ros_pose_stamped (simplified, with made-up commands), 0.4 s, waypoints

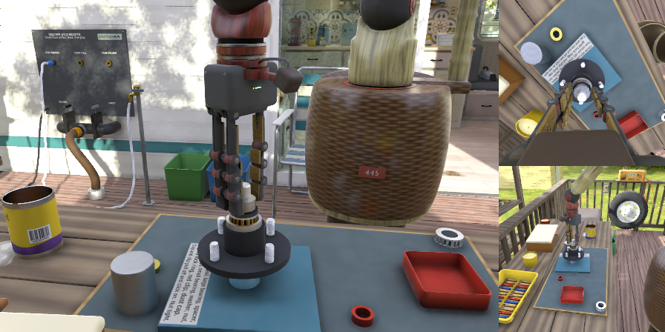R 634 -184 173, 0 0 -100, -89 45 0, 42. Camera 1137 -26 400, -90 -27 -34, -28 96 -1
pose: {position: {x: 0.6339, y: -0.1840, z: 0.1726}, orientation: {x: -0.522, y: 0.853, z: 0.001, w: 0.001}}
gripper: {position: 0.0421}

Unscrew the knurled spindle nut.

pose: {position: {x: 0.6336, y: -0.1839, z: 0.1721}, orientation: {x: -0.091, y: 0.996, z: 0.002, w: 0.001}}
